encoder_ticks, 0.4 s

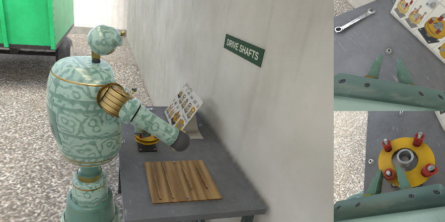R joints 61 30 -98 119 46 -49 -138, 323 57 112, 19 69 -70, 96 -26 0, 33. L joints 51 70 -83 120 32 -75 -66, 455 362 113, 67 20 -71, 29 -96 0, 35. Torso joints 425. Base. Camera -343 -1187 890, 51 76 -40, 85 -51 10
2737,2387,931,3406,2567,1491,475,33,2623,2839,1105,3417,2408,1196,1296,35,425,0,0,2048

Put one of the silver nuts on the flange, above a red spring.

2788,2404,964,3486,2615,1398,569,33,2637,2721,1135,3299,2479,1085,1370,38,425,0,0,2048
